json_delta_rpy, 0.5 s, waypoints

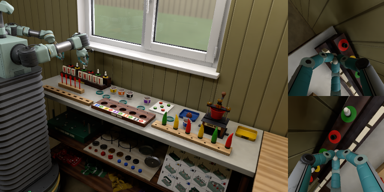R 667 -86 177, 38 -2 -92, -92 4 -39, 5, tips 0 -11 146, 8 4 146, -10 5 146. L 657 181 176, 50 -2 -87, 87 -3 50, 5, tips 0 9 146, 12 -7 146, -7 -5 146. Base. Camera -823 -1419 809, 81 41 -42, 48 -87 7

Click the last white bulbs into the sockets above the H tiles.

{"right": {"position": {"x": 0.1, "y": 2.2, "z": 0.0}, "rotation": {"roll": -0.1, "pitch": 0.0, "yaw": 0.0}, "grip": 0.13, "thumb": {"thumb_x": 0.0, "thumb_y": 20.4, "thumb_z": -12.5}, "index": {"index_x": -28.3, "index_y": -13.8, "index_z": -23.0}, "middle": {"middle_x": 27.9, "middle_y": -15.2, "middle_z": -22.9}}, "left": {"position": {"x": 0.2, "y": 2.3, "z": -0.6}, "rotation": {"roll": -0.1, "pitch": 0.0, "yaw": 0.1}, "grip": 0.02, "thumb": {"thumb_x": 2.0, "thumb_y": -13.1, "thumb_z": -8.1}, "index": {"index_x": -24.4, "index_y": 14.1, "index_z": -17.5}, "middle": {"middle_x": 16.2, "middle_y": 9.9, "middle_z": -11.2}}, "base": {"forward": 0.0, "left": -0.1, "turn_left": 0.0}}
